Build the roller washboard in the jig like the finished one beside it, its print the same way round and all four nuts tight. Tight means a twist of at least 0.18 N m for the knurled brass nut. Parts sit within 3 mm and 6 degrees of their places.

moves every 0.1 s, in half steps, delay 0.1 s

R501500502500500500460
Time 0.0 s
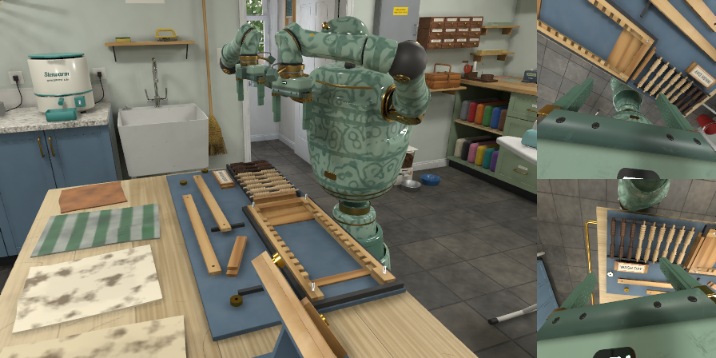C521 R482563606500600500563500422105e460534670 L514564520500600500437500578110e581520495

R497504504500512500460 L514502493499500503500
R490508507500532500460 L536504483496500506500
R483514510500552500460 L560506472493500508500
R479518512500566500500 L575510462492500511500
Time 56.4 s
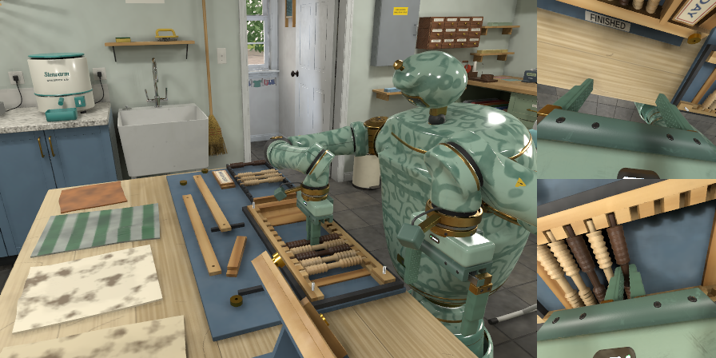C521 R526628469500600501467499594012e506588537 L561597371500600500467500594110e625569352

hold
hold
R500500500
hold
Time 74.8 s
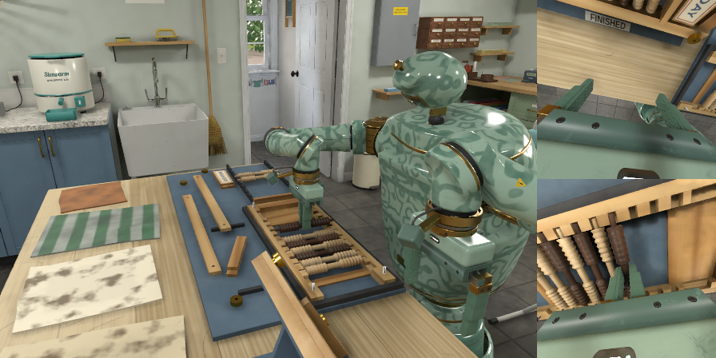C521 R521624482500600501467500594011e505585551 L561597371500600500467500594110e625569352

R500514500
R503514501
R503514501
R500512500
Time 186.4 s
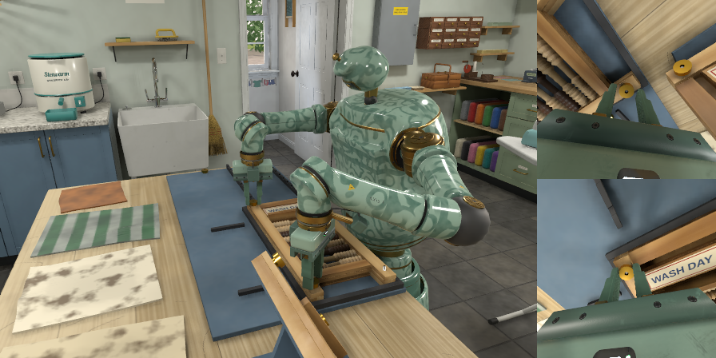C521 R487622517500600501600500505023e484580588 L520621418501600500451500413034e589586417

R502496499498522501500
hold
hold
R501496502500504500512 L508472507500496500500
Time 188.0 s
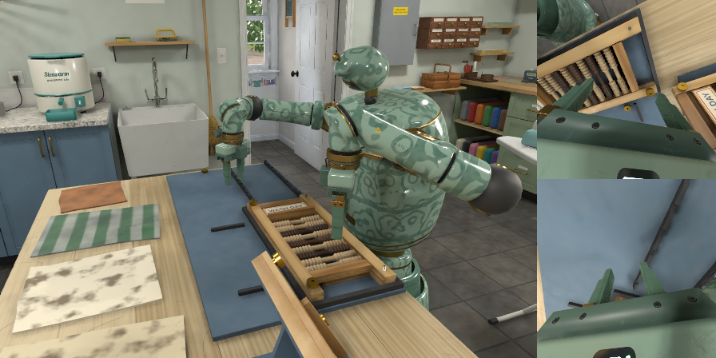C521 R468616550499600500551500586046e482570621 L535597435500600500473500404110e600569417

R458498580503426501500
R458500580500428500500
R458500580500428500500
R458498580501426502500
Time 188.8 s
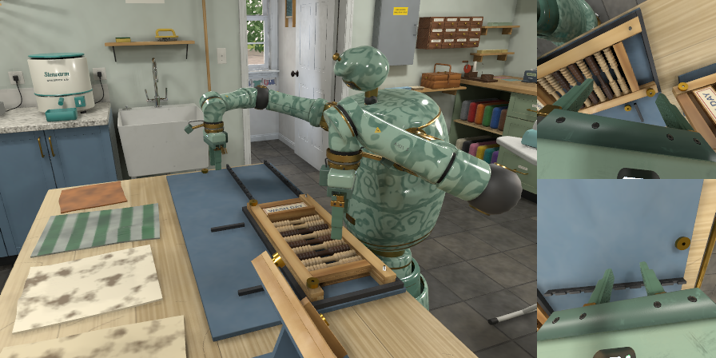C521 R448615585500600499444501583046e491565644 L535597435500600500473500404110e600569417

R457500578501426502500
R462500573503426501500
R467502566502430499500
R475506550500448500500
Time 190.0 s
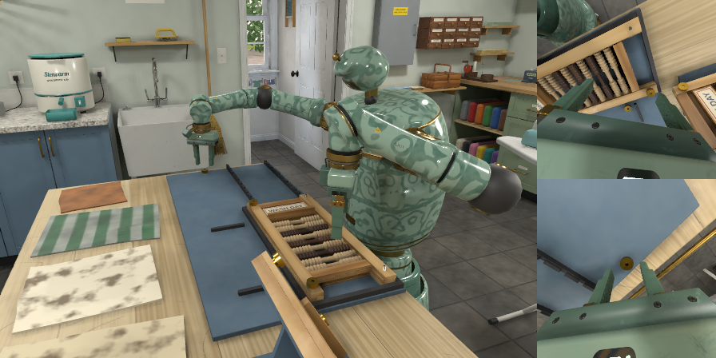C521 R437622606500600500404500528046e494567650 L535597435500600500473500404110e600569417

R502516499 L491504500500478500460
R502532499 L480510500500454500460
R500536500 L471514500500438500460
R500530500 L467518500500428500460
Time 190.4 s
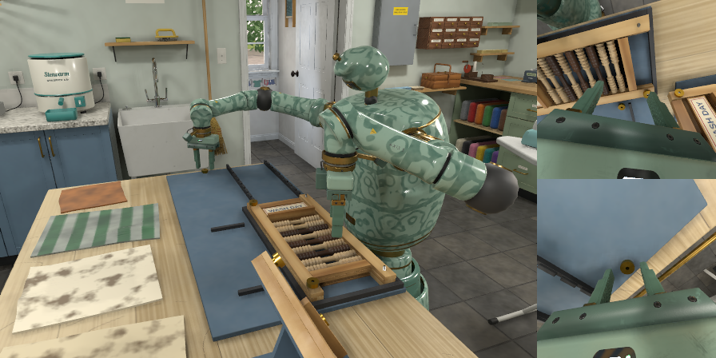C521 R437628606500600500404500528046e494569651 L531599435500600500502500400068e597569417

R503516501 L465518501500424500466
R503504501500500500460 L465518501500424500500
R500498500500500500460 L466518503500424500500
R500494500500500500465 L468518502500424500500
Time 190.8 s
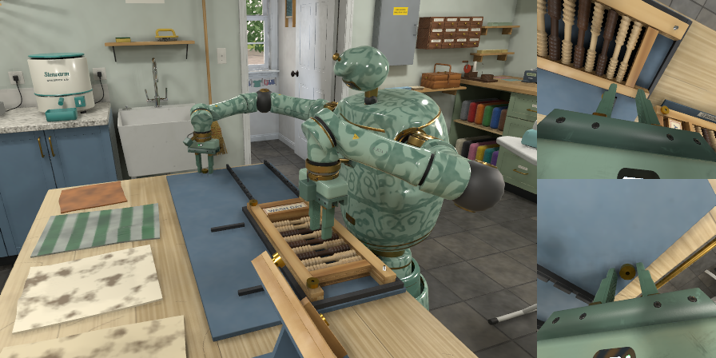C521 R437630606501600500404501528025e494570651 L523604435501600500563500422034e591568417

R500470500 L467518500498424501500
R504442503 L465516501498424501500
R520422504 L465516501500424500500e472484506
R539416508 L467518500500424500500
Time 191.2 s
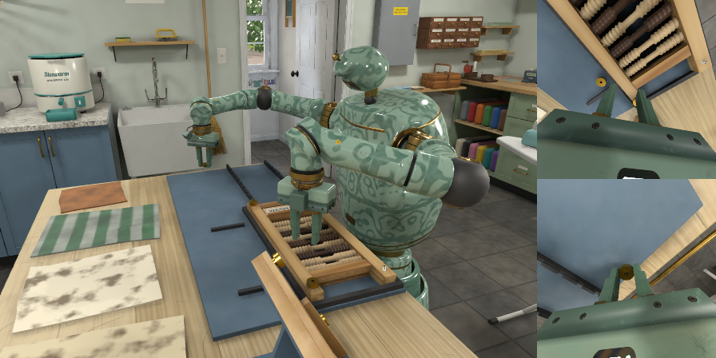C521 R439617607500600500404500528025e495565652 L514608435501600500595499470034e584565419

R564428514 L468516502498426501500
R581440517 L468518502500424500500
R589446520 L465516501500424500500
R591448519 L467516500500424500500
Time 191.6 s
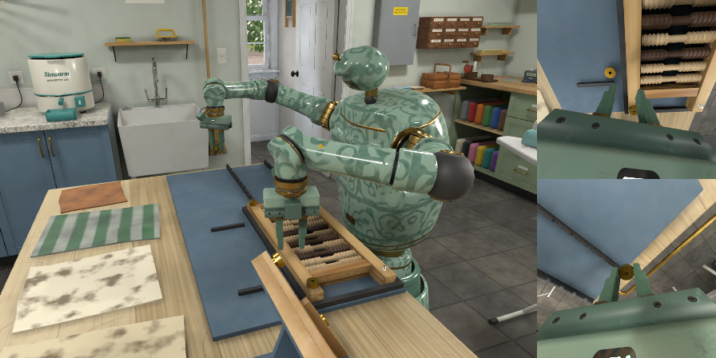C521 R454605610499600500404499528025e504561662 L508612435501600500598499520034e578563421

R588450518 L474514501498424501500
R584454518 L480514500498430501500
R564474514 L482518500501448502500
R542496509 L483524501501468502500
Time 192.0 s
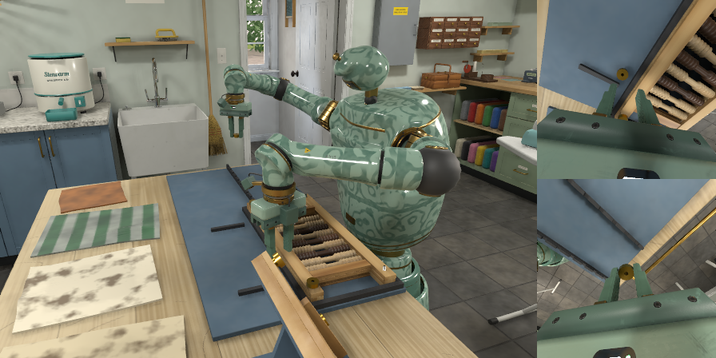C521 R472596614500600500404500528025e513562670 L502616435500600500574499567034e574562422

R521504503 L485534501500486500500
L489538501
L496524500
hold
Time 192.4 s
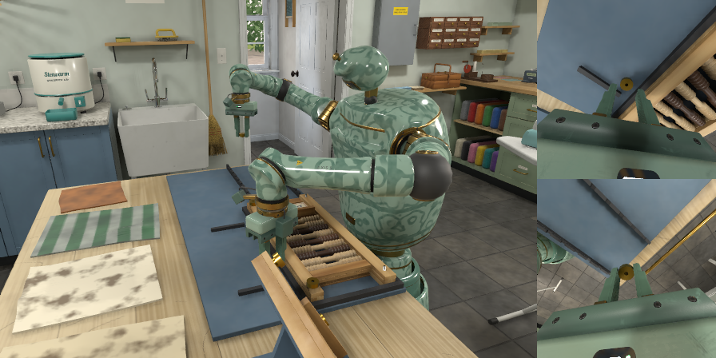C521 R473597614501600500404500528025e514563671 L500623435501600500572499570034e571565422

hold
hold
hold
R515504480500480500500 L501516502
R528508456498458501500 L502532504
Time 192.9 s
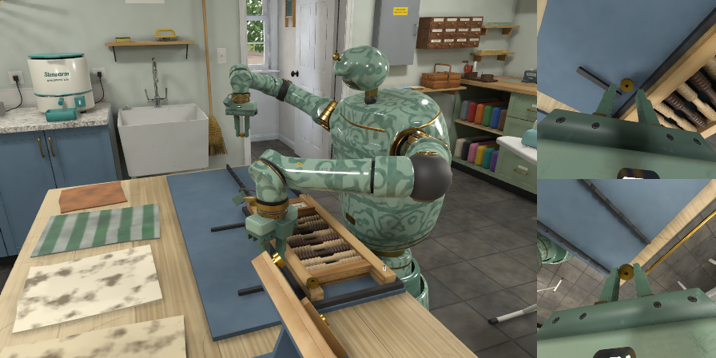C521 R474597613501600500403501522025e514563670 L500624436500600500572499570034e571566422

R535510437498442501500 L501536502
R539512428500432500500 L500530500e502506499
R545514426500428500500 L503520501
R543514422499428498500 L502520499500500500466
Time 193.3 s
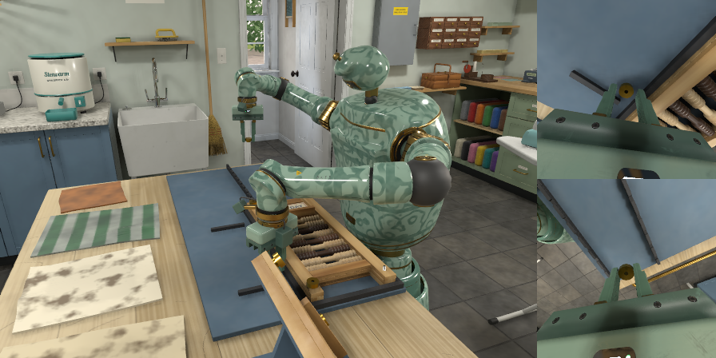C521 R482600600500600501402500480025e508559665 L500628436500600500572500570033e571567422

R542514420499428498500
R542514420497428499500e464480451 L502514499
R542516420497426499500e466476445 L496488495
R542514420499426498500 L500456496497496504500
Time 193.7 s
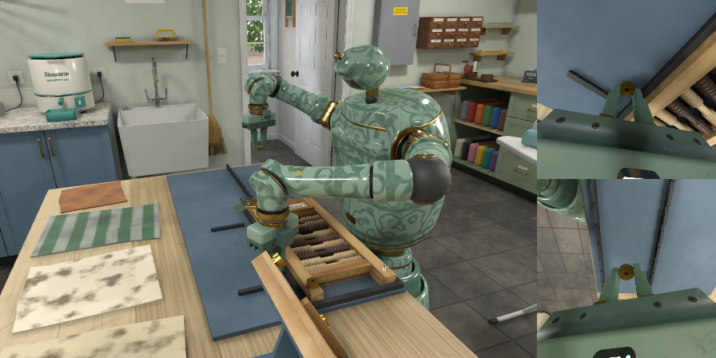C521 R491603584500600500427500432025e500555653 L501628436502600501572498569023e571567422

R544512424500428500500 L519436498497482504500
R547512425498428501500 L539444497499464503500
R546514423497426499500 L549468492502444499500
R545514421499426498500 L553488491501430497500
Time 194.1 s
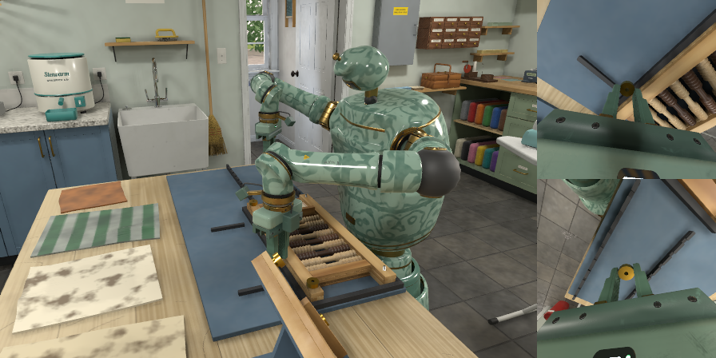C521 R502607565500600501480501402025e492551637 L507617435499600500551501586023e578562421

R543514422499428498500 L560496492501422497500
R544514424498428501500 L565496492502422499500
R544514424498428501500 L565496492500422500500
R546514423498426501500 L565498492499422498500
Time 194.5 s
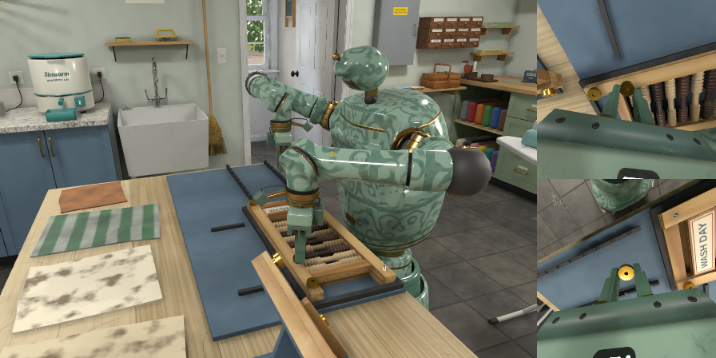C521 R511610551500600501528501404025e487549616 L519616433499600500502500600023e592562418

R544514424497426499500 L565500492501422497500
R542512425497428499500 L566498491501422497500
R538512431498430501500 L565498492501422497500
R533512443500438500500 L565498492502422499500
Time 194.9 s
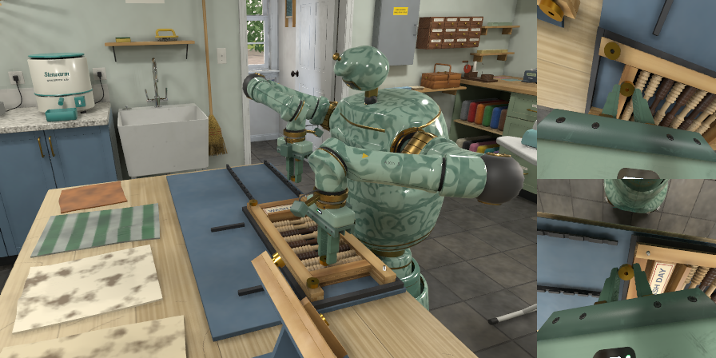C521 R520613534500600500574500433025e488549596 L533616431500600500446500584023e605567417

R523518460500460500500 L566498491500422500500
R514524478500484500500 L564498490499422498500
R506516490 L563498493501422497500
L562498491501422497500
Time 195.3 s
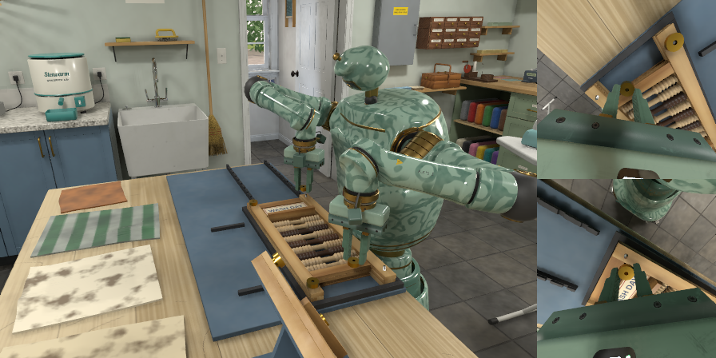C521 R525617527500600501589500454025e489551588 L547616429499600500408499539023e618578419

L560498492499424498500e548538513
Re500498500 L554500492499430498500e547520515
L539510495499452498500e539510513
L524518495499476498500e527508510
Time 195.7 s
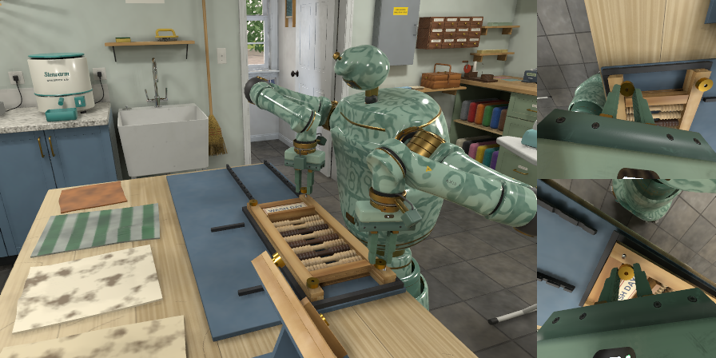C521 R525617526500600501589500454025e489551588 L559616428499600500401499486023e628584422

L512514497500490500500e514504507
L504502500500498500500
hold
hold
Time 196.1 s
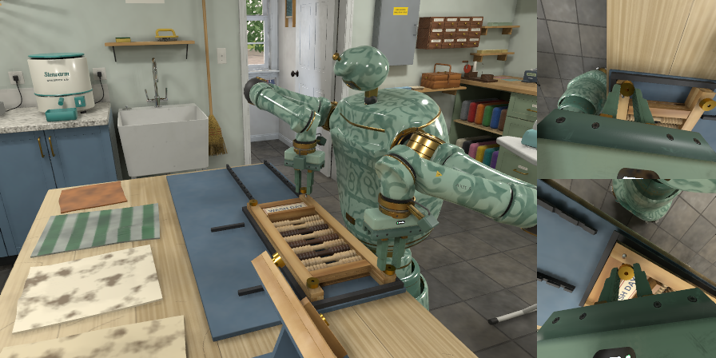C521 R525617527500600501588500453025e489551588 L561618428500600499402500479023e630584423

hold
hold
hold
R510504517 L501492502
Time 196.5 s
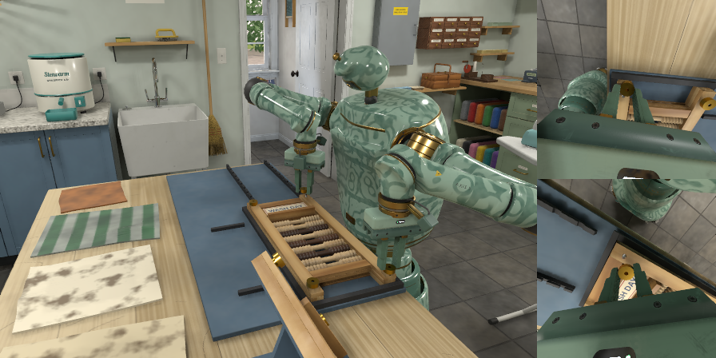C521 R525617527500600501588500453025e489551588 L561618427500600500402500479023e630584423

R519506531 L499488507
R514506524 L497490526
R504508509 L496498539
R500508500e498504496 L498504528e499488498
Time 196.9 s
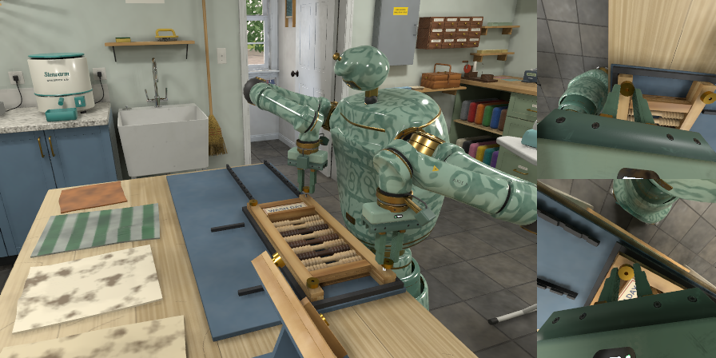C521 R527619531500600501589500453025e488552591 L560617432500600499402500480023e629583422

R499506498e499500498 L500506509e502492499
R499504498 L502506499e504498500
R499502498 L501506497
R499500498 L502504499
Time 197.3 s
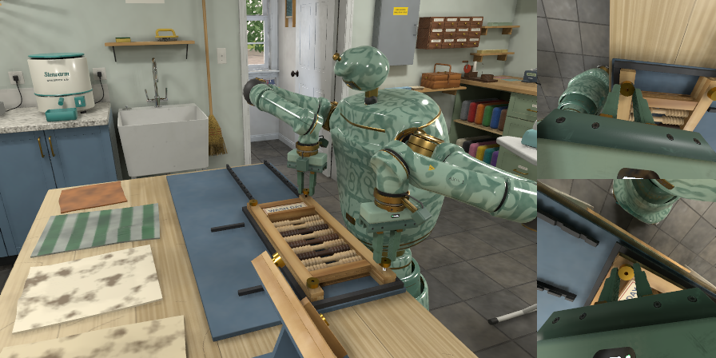C521 R527620530500600501588500453025e488552590 L560618433500600500402500480023e629582422

R500502500 L504502498
L502502499
R503502501 L502502499
R503502501 L502502499
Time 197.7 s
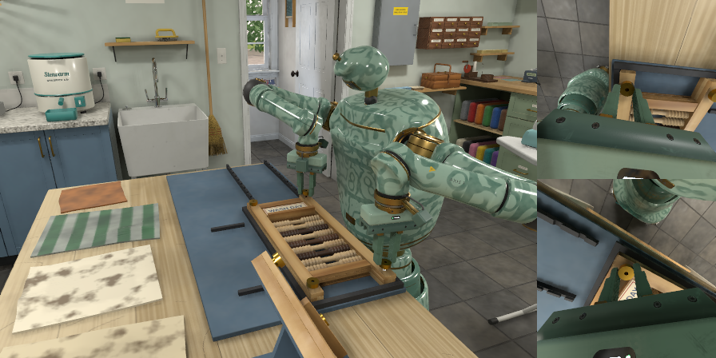C521 R527621530500600501588500453025e488552590 L560619433500600500402500480023e630582423

L500502500
L500502500
hold
hold
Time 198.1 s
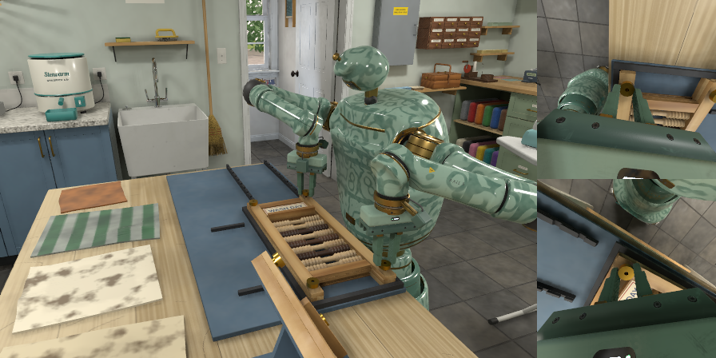C521 R527621530500600501588500453025e488552590 L560619433500600500402500480023e630582423

R501504502 L501502502
R501506502 L501506502
R501504502
hold
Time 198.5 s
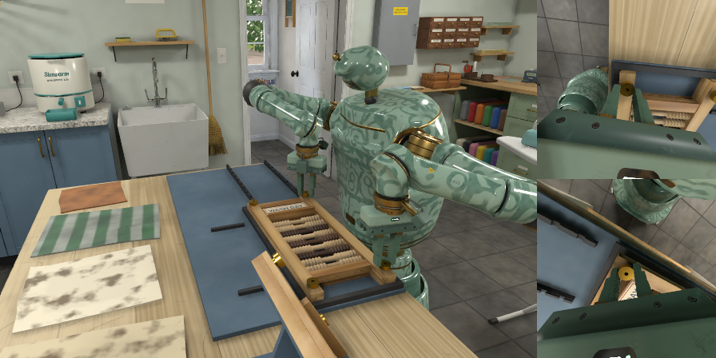C521 R527622530500600500589500453024e488553590 L560620433500600499402500480023e630582423

hold
L501504502500500500513
L500502500
L501504497
L503504496
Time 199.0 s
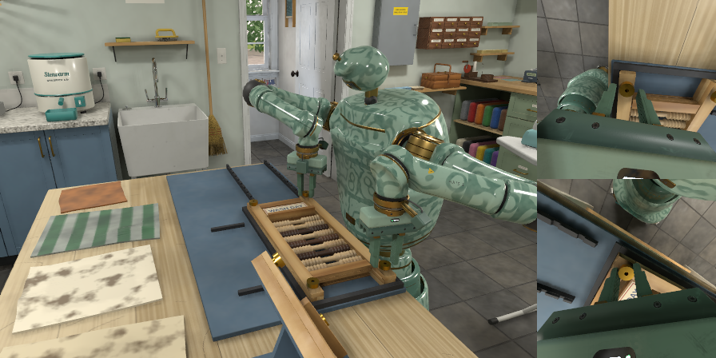C521 R527622530500600500589500453024e488553590 L560620433500600499402500480036e630582423

L503506496
L501506497
L501502497
hold
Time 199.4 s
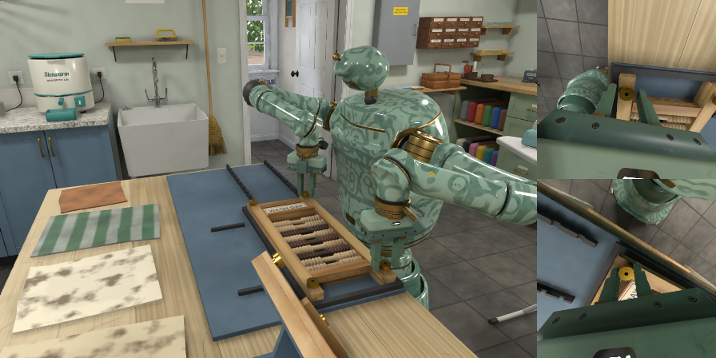C521 R527622530500600501589500453024e488553590 L561622432500600499402500480036e631582423

hold
hold
R501502502 L501500502500544500464
R501502502500508500500 L499500503500590500500
R501502502500546500500 L498498501501606502500e497510504
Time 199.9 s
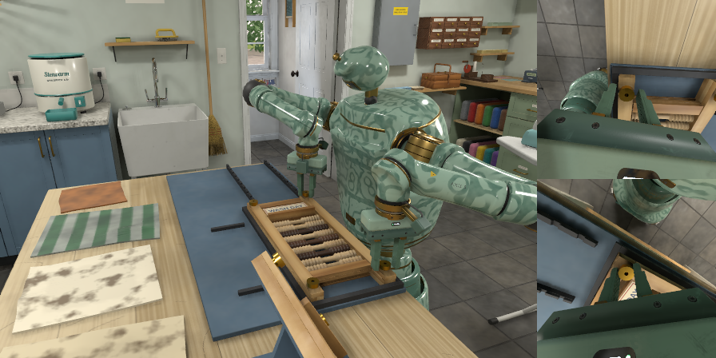C521 R527622530500600500587500451024e488553590 L561622432500600499401500513024e631582423

R501502502499586498500 L500498500501608502500
R502502499499606498500 L500498500500608500500
R502502499501610497500 L500498500500608500500e498508501
R502502499499610498500 L500498500501608502500
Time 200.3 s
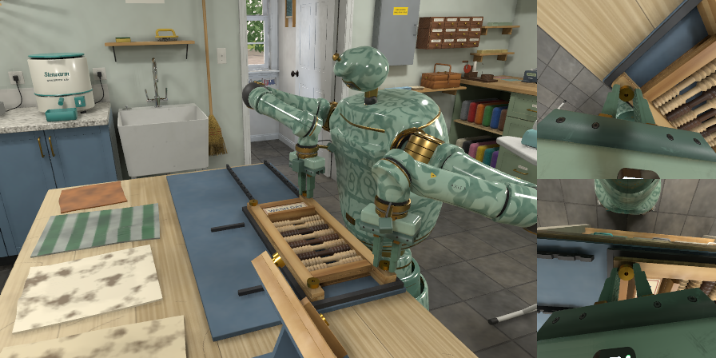C521 R527622530500600500543500410024e487556590 L560622432500600500434500575024e630584423

R502502499500610500500 L500498500499608503500
R502502499500610500500 L502498499501608502500e496508502
R500502500499610498500 L502498499500606500500
R500502500499610498500 L502498499498606501500
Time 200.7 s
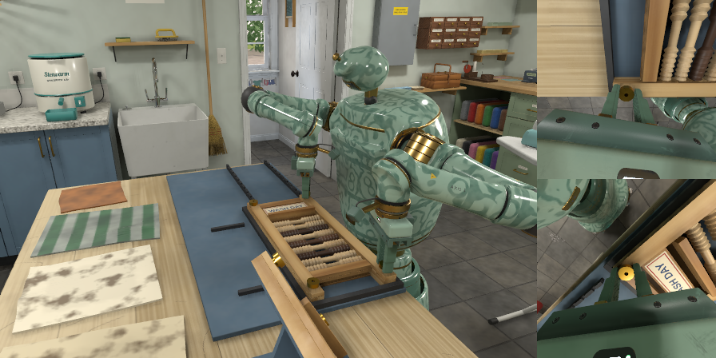C521 R527622531501600500453500412024e486560590 L560622432500600501519499598024e630586423

R499502498500612500500 L502498499498608501500e494512501
R499502498500610500500 L502500499500608500500
R499502498500610500500e493532499 L502500499500608500500
R499502498500610500500 L502500499500608500500
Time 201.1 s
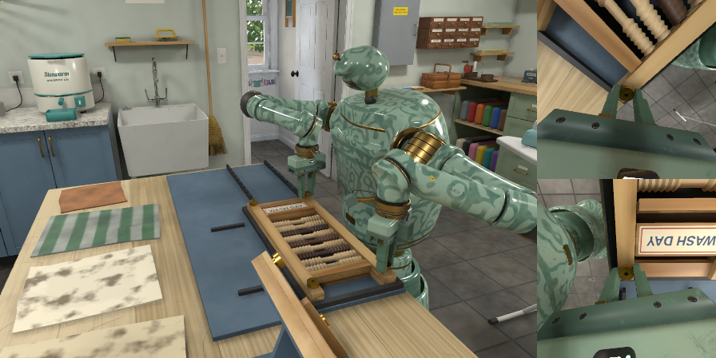C521 R527622531500600500403500475024e485565590 L560622432500600501585500553024e629588423

R499502498500612500500 L502500499500608500500e502492499
R499502498500610500500 L501500497498608501500
R499502498498610501500 L501500497498608501500
R497502499498612501500 L501500497498608501500
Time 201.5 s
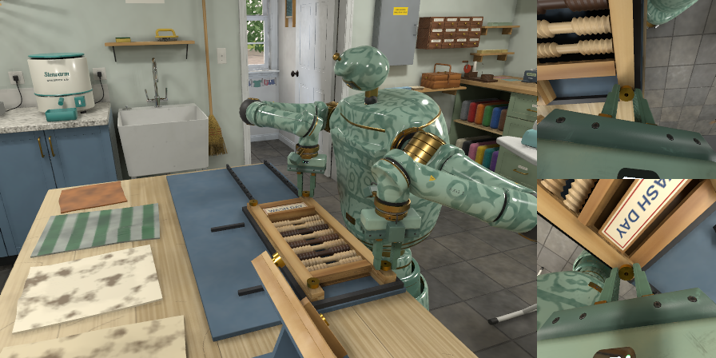C521 R527622531500600500411500546024e484570589 L561622432500600501599500484024e629587423

R497502499499612498500 L501500497500608500500
R498502501499612498500 L499500498500608500500
R498502501500610500500e499540494 L499500498501606502500
R498502501500610500500 L501500497501606502500e503498501
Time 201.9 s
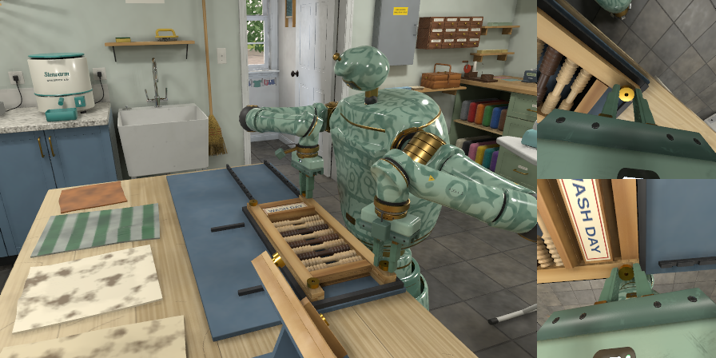C521 R527622531500600500474500597024e484577588 L560622432501600500556500417023e629588423

R500502500500610500500 L502500499499608503500
R501502502500610500500 L502500499499608503500
R503502501500610500500 L502500499500608500500
R503502501499610498500 L500500500500608500500
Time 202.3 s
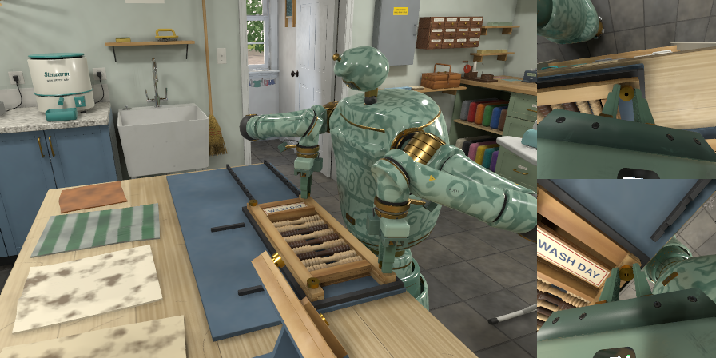C521 R526622531499600501562500578023e484584587 L560622432500600500467500406023e629588423

R502502499499602498500 L499500498500600500500
R502502499500564500500 L501500497500562500500
R502504499500516500513 L502500499498514501513
R500504500500462500500 L502500499500460500500
